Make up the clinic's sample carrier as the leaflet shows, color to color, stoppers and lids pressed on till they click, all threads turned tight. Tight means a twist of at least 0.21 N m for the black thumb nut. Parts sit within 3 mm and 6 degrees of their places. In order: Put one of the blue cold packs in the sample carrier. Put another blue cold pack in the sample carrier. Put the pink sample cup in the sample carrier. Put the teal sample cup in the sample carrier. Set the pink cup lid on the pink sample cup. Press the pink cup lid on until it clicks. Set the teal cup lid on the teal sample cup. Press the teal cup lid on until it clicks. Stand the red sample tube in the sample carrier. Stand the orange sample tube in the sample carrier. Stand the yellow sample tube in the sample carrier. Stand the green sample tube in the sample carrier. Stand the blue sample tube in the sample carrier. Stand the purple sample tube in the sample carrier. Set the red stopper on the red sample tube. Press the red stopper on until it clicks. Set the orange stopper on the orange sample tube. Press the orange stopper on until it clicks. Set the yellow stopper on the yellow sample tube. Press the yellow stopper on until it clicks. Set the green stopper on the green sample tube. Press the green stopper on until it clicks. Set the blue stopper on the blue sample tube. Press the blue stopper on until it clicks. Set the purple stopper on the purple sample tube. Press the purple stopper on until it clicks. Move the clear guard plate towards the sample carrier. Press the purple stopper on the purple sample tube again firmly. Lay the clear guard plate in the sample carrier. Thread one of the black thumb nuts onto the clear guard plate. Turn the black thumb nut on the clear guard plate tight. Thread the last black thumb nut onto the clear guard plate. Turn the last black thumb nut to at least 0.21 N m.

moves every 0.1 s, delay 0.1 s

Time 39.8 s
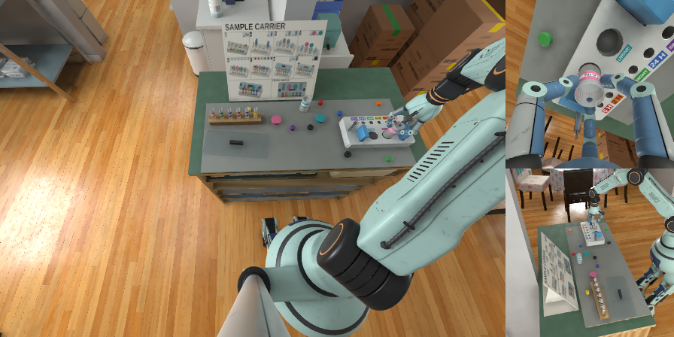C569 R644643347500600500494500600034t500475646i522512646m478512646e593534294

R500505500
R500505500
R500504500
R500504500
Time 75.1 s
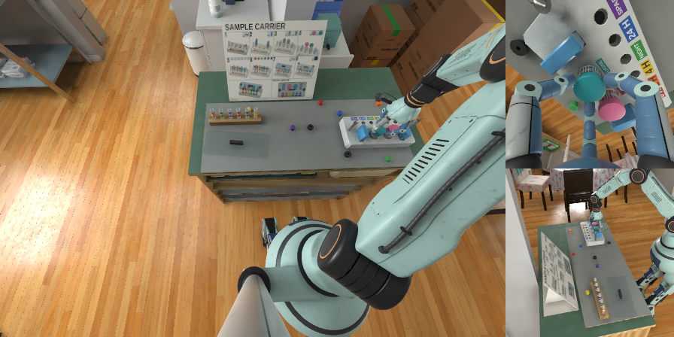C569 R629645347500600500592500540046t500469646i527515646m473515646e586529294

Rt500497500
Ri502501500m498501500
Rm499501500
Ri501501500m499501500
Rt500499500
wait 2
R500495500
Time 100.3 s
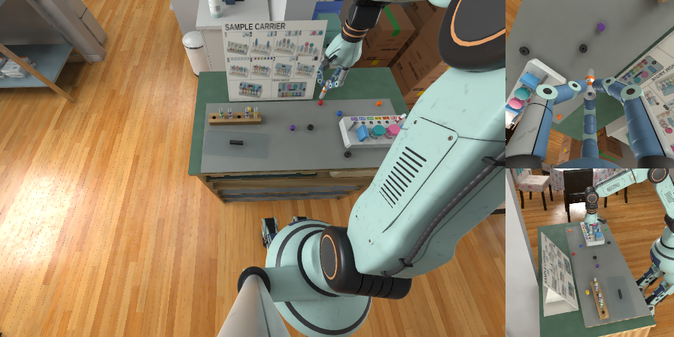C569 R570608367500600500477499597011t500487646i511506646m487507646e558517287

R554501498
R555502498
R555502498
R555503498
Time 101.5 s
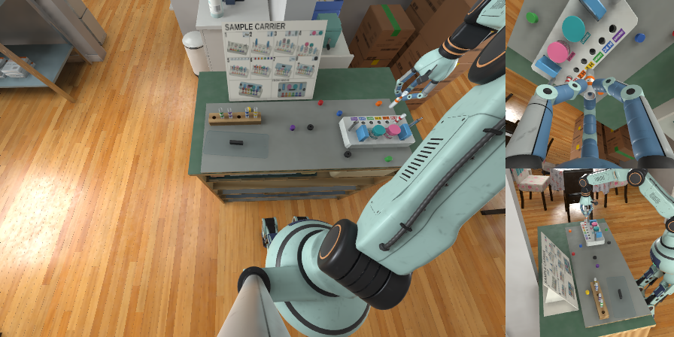C569 R641621365499600500476500597011t500487646i511506646m487507646e592538298

R523537499m509493495
R512531500
R505523500
R501513500
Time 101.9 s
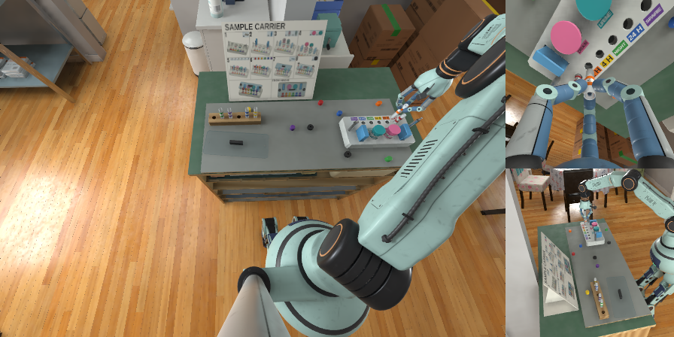C569 R650635364499600500477500597010t500487646i511506646m487507646e597545301

hold
hold
hold
R500501500
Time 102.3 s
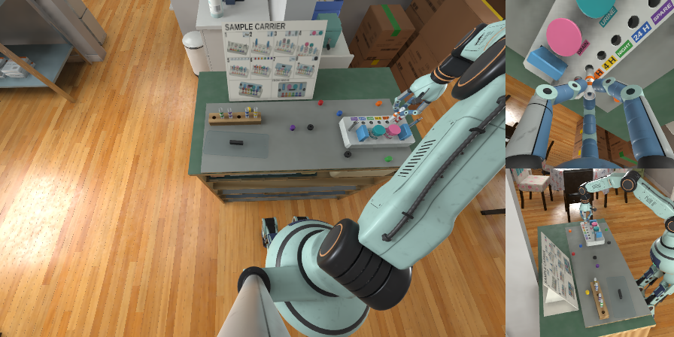C569 R650637364500600501477499597010t500487646i511506646m487507646e597546301

R501502499
R501504499
R500505500
R500505500
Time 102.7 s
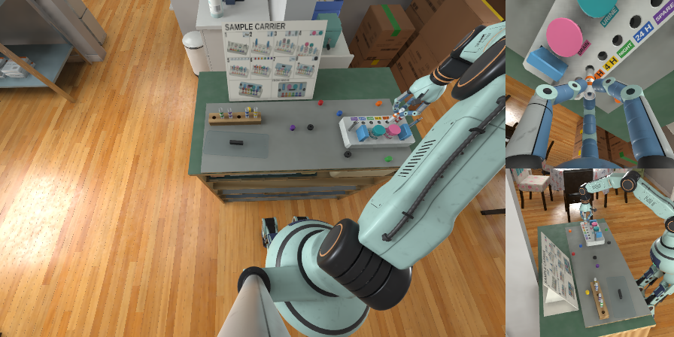C569 R650639364500600501477499597010t500487646i511506646m487507646e598546302

R500505500
R500506500
R500506500
R500505500
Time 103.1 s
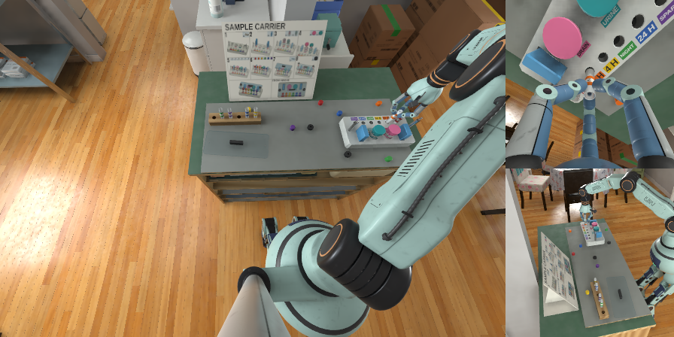C569 R650641364500600501477499597010t500487646i511506646m487507646e598547302

R500505500
R500506500
R500506500
R500506500
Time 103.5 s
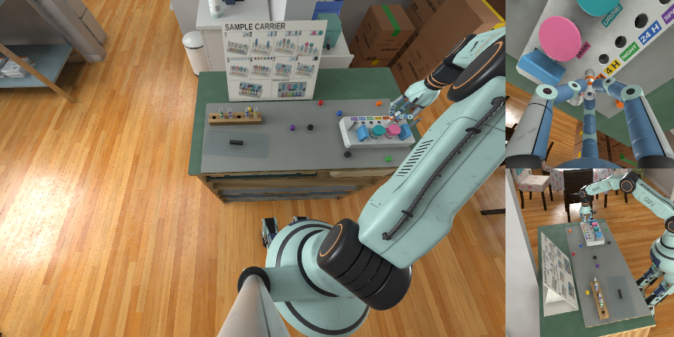C569 R650644364500600501477499597010t500487646i511506646m487507646e598548303

R499506500
R499505500
R500505500
R501505500t500503498i496498498m505497497
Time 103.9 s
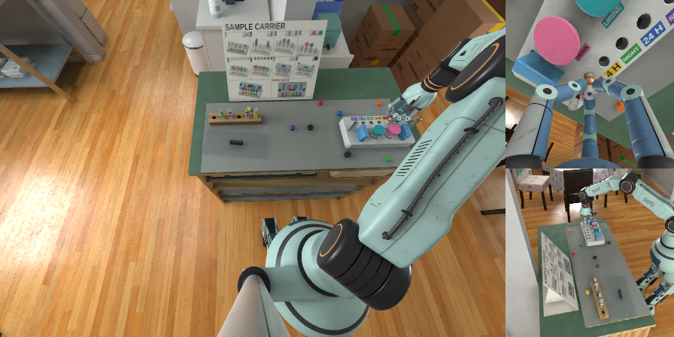C569 R650646364500600501477499597010t500487646i511506646m487507646e599549303

Rt500499500i499500500m501500500
Rt500498500i502501500m498501500
Rt500496500i504502500m496502500
R500500500
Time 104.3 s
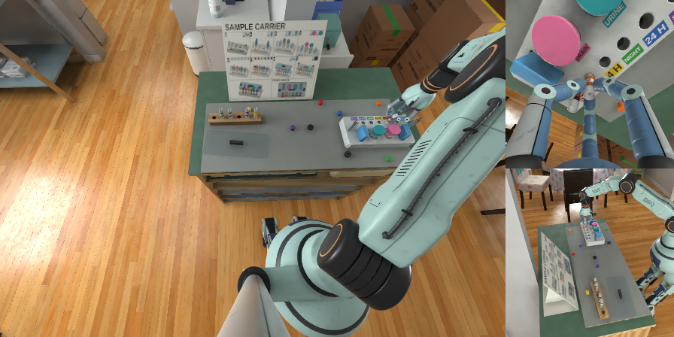C569 R650647364500600501477499597015t500485646i513507646m485508646e599549303

Rt500497500
Rt500498500i502501500m499501500
hold
Ri501501500
R500497500i501501501
R500493500
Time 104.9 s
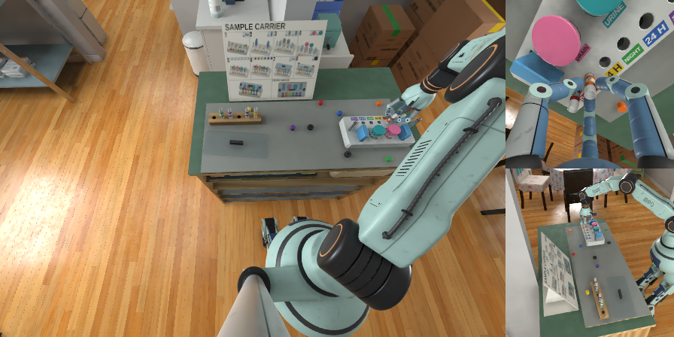C569 R650647364500600501477499597021t500481646i516509646m483509646e599549303

R500488500t500499501
R500485500
R490482500500501500500
R472480502500502500500
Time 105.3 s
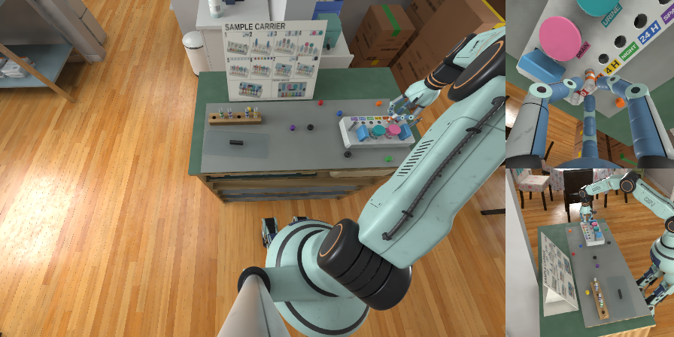C569 R649641364500600501477499597023t500480647i517509647m483509646e597545302

R458483503500503500500
R451491503499503500500
R449498503499503500500
R449500504500504500500
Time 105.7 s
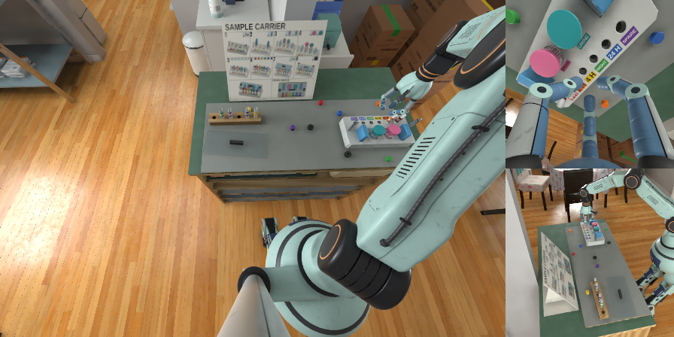C569 R631635365501600500481500598023t500480647i517509647m483509646e585535300

R449500503500504501500
R449500503500503501500
R449500503500503501500
R448500503500503501500
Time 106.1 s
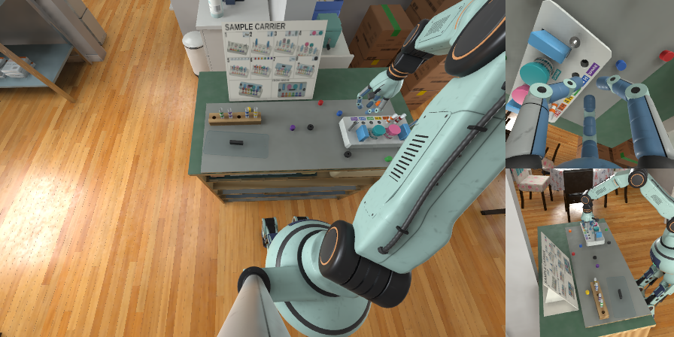C569 R608636367501600501487500599023t500480647i517509647m483509646e574529299

R449499504500503500500
R449499504500503500500
R449500503500504501500
R448500503500504501500
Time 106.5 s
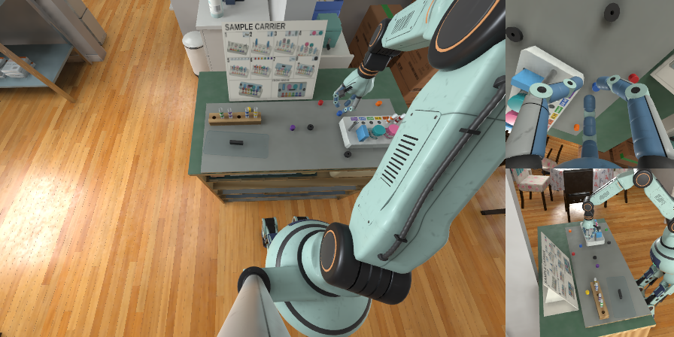C569 R585635368501600501492500600023t500480647i517509647m483509646e564526298

R448500504500503501500
R449501503500503501500
R450500503500503500500
R449499504500503500500
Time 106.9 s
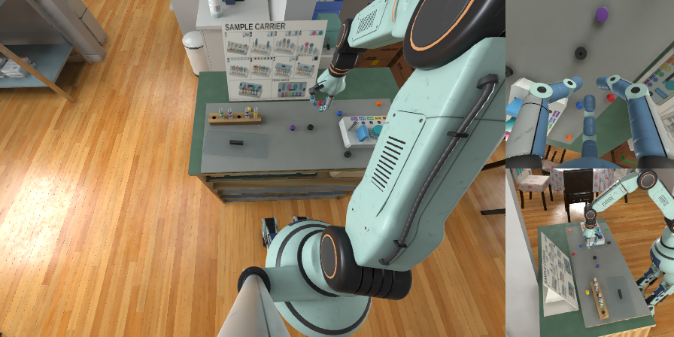C569 R562636370501600500497500600023t500480647i517509647m483509646e554525298

R449500504500503501500
R449500503500504501500
R449500503500504501500
R449500503500503501500
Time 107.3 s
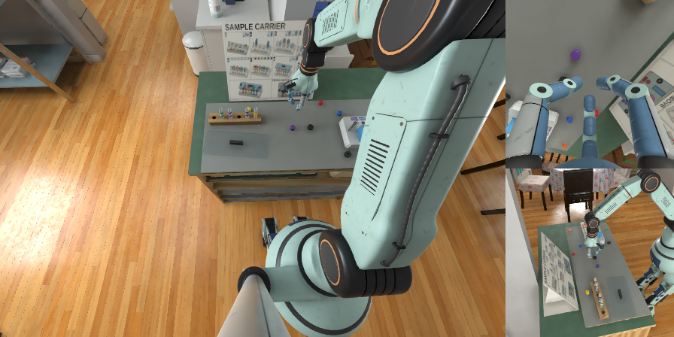C569 R539635371501600500503500600023t500480647i517509647m483509646e545526299

R448501504500503501500
R448501504500503500500
R452502503500503500500
R456503503501503501500
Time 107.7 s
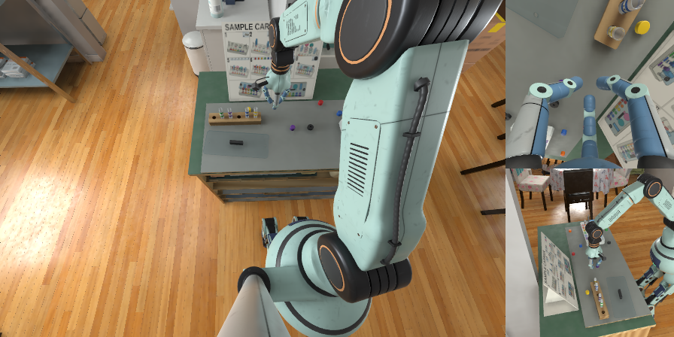C569 R517636373501600500508500600023t500480647i517509647m483509646e536530301

R465506502501503501500
R477510501
R488510501
R495504501
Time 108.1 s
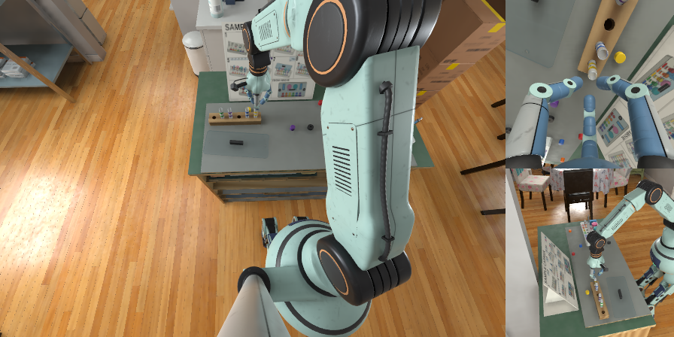C569 R503639373501600500511500599023t500480647i517509647m483509646e530534303

R499501500
hold
hold
R500507500500501500500
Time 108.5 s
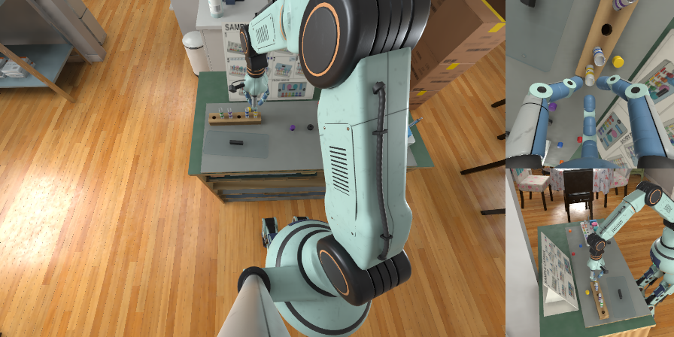C569 R502639374500600501511499599023t500480647i517509647m483509646e530534303

R500514500
R500516500
R500515500
R500511500
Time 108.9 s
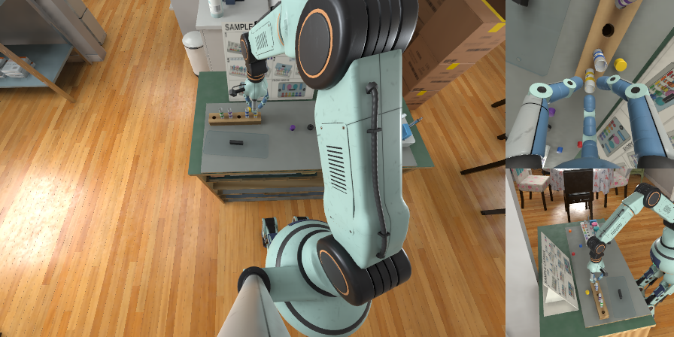C569 R502646374500600500512500599023t500480647i517509647m483509646e529537305

R500507500500500501500
R500504500
hold
hold
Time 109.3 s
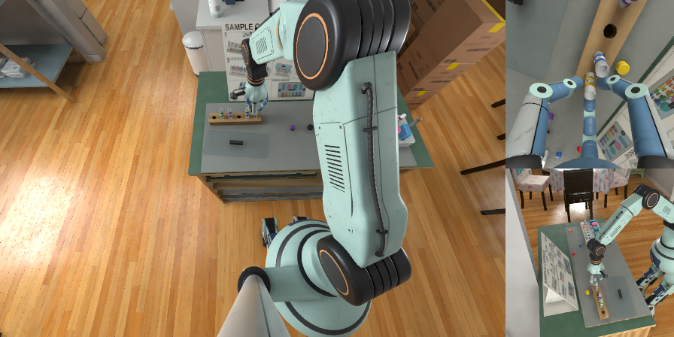C569 R502648374500600500512500599023t500480647i517509647m483509646e529538306

Rt500506500i495497500m504498501
hold
Rt500506499m504498500
Rt500506500i495497500m505497500
Rt500504500i499500500m502499500
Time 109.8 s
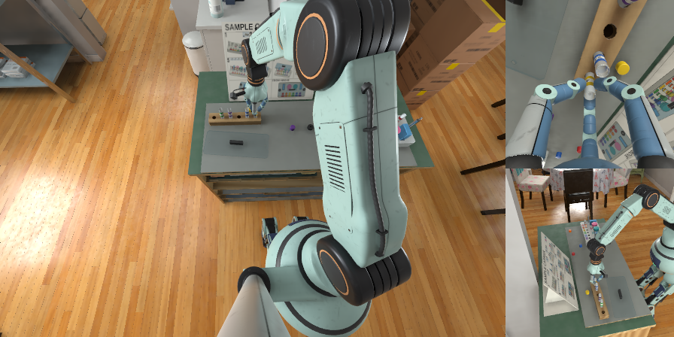C569 R502648374500600500512500599013t500486647i513507647m486508647e529537306

Rt500503498i495497497m505497497
Rt500506496i491495494m510495494
Rt500507495i489493493m511494493
Ri490495494
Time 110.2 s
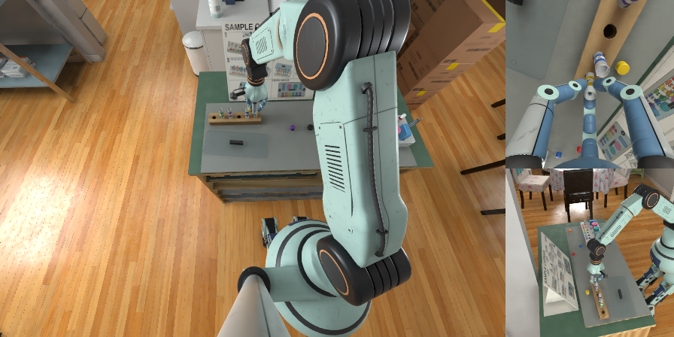C569 R502648374500600500512500599011t500488646i512506646m487507647e529537306

Ri490495495m510495495
hold
hold
R500494500
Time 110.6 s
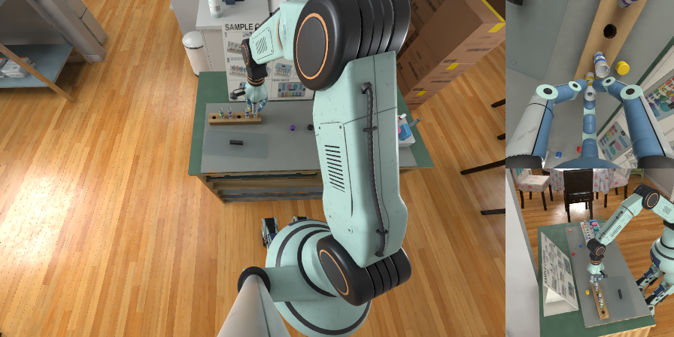C569 R502648374500600500512500599010t500488646i511506646m487507646e529537306

R500488500
R500483500
R503479500
R519479499499499499500
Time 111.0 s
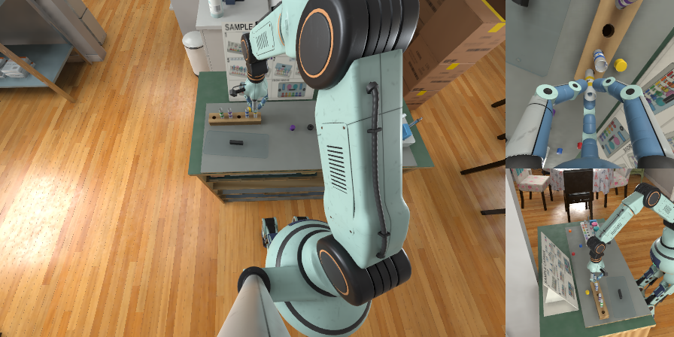C569 R503642374499600501512500599010t500488646i511506646m487507646e530534304

R536480498499497499500
R547487497500496500500
R551495496500496500500
R552499496499496500500
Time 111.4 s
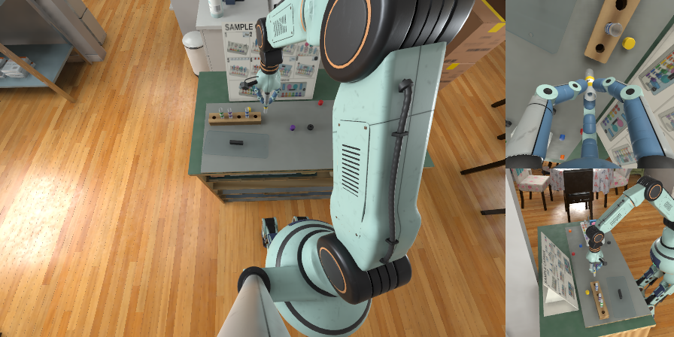C569 R519635373500600500507500600010t500488646i511506646m487507646e539528300

R552500496499497500500
R552500496500497499500
R552500497500496499500
R551500496500496499500t500506498m511496495
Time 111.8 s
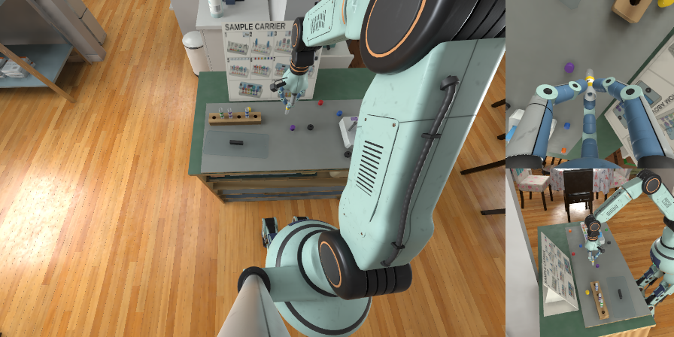C569 R542635371500600500502500600010t500488646i511506646m487507646e549525298

R552500496500496500500
R552500496500496500500
R552500497499497499500
R552500497499497499500
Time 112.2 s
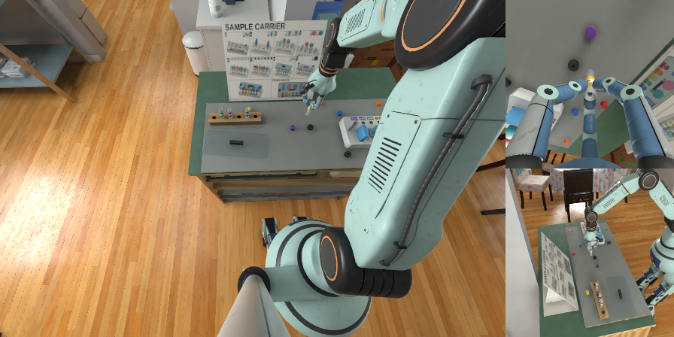C569 R565635369499600500496500600010t500488646i512506646m488507647e558525298

R552500496500496499500
R551500496500496499500
R552500496500496499500
R551500497500497500500
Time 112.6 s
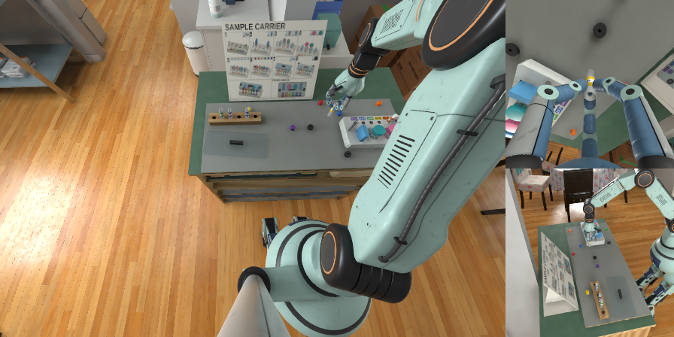C569 R588635368500600500490500599010t500488646i512506646m488507647e568527298

R553500496500497500500
R552501496500496499500
R551500496500496499500
R552500496500497499500
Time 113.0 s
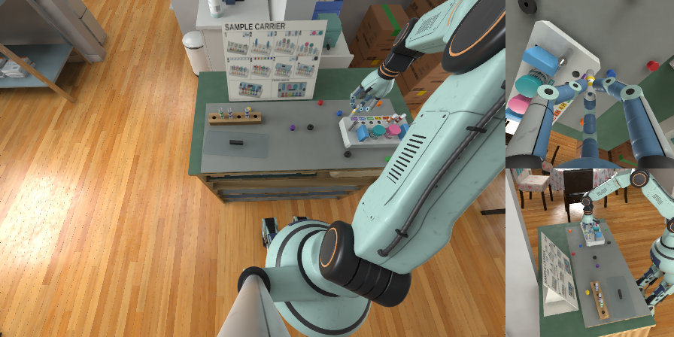C569 R611635366499600500484500599010t500488646i512506646m488507647e578531299

R551501497500497499500
R548501497500496500500
R541501497500497500500
R531504498500498499500
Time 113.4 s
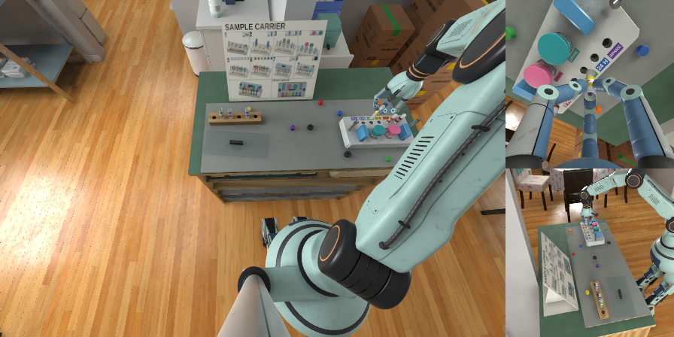C569 R633635364499600500479500598010t500488646i512506646m488507647e589538300

R521506499
R510505499500499499500
hold
R500500500
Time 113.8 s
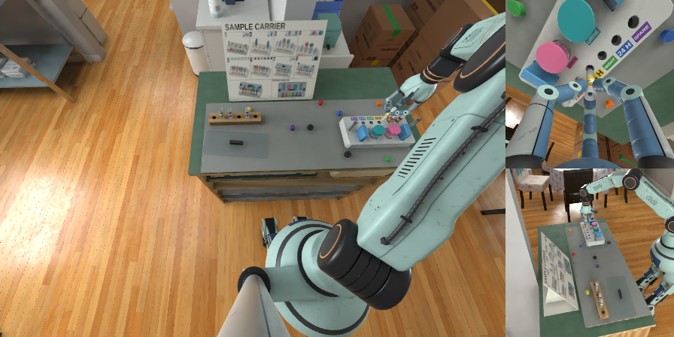C569 R641637364500600500477500597010t500488646i512506646m488507647e592541301

hold
Rt500506497i489496495
R499502500
R499504499
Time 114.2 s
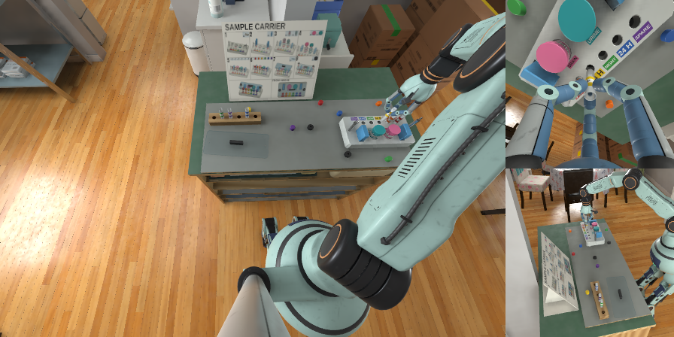C569 R641637364500600500477500597010t500488646i511507646m487507647e592541301

R500505499
R500506500
R500506500
R500506500
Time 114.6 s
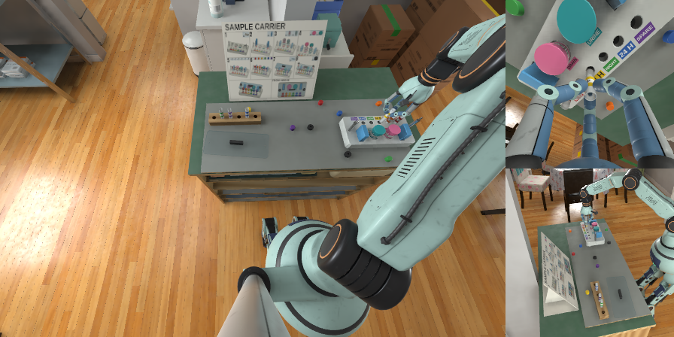C569 R641640364500600500477500597010t500488646i511507646m487507647e593541301

R500506500
R500506500
R500505500
R500505500
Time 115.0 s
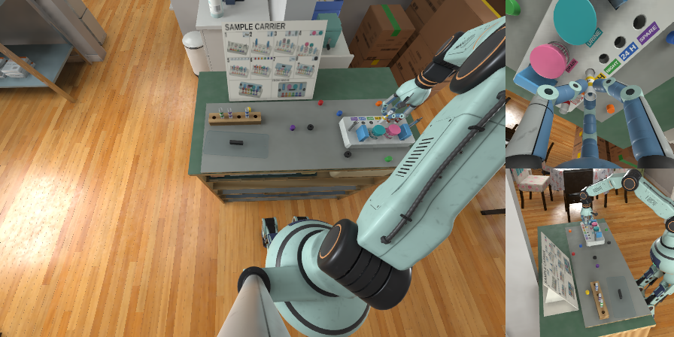C569 R641642364500600500477500597010t500488646i511507646m487507647e593543302

R500505500
R500506500
R500506500
R499506500
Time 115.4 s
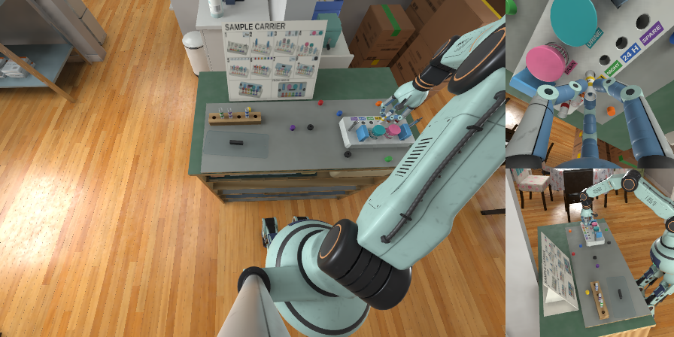C569 R641645364500600500477500597010t500488646i511507646m487507647e593544302

R499505500
R500505500t500504498i492496496m509497496
R501504500t500501499i497499499m503499499
Rt500499500i501501500m499501500
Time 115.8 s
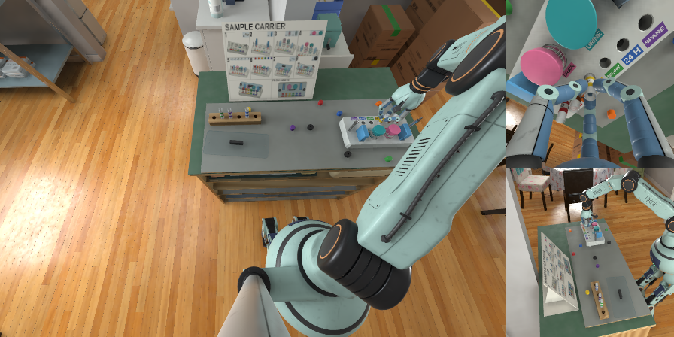C569 R641647364500600500477500597010t500488646i511507646m487507647e594544303

Rt500497500i503502500m497502500
R500500500t500495500i504503500m496503500
Rt500494500i505503500m496503500
Ri503501500m498501500
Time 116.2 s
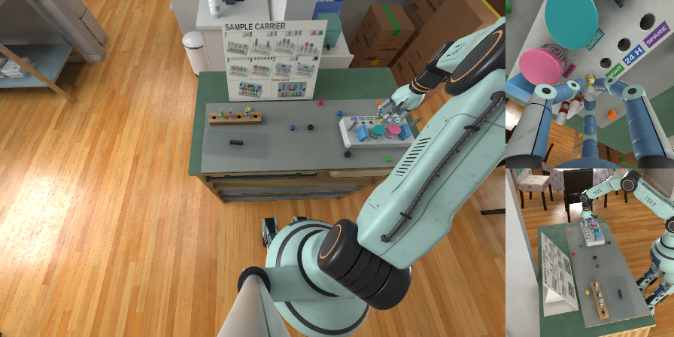C569 R641647364500600500477500597018t500484646i515509647m484509647e594544303

hold
hold
R500495500
R500490500
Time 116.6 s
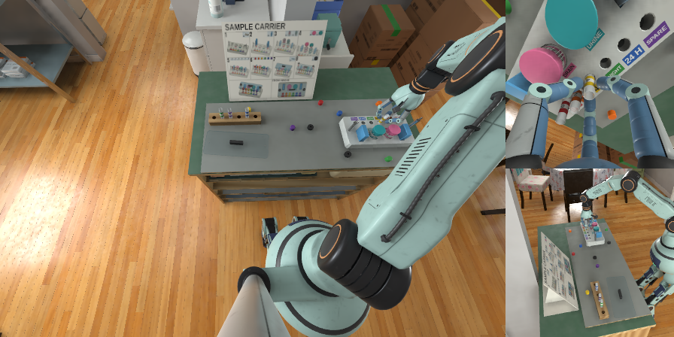C569 R641647364500600500477500597023t500481646i517510647m483510647e594544303

R500485500
R497482500
R481480501
R463481502
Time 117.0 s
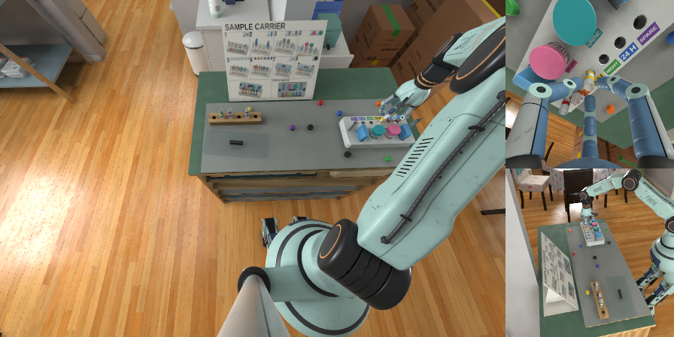C569 R639640364500600500477500597023t500481646i517510647m483510647e590539301

R452487503
R447495503
R446499502
R448500502500500501500
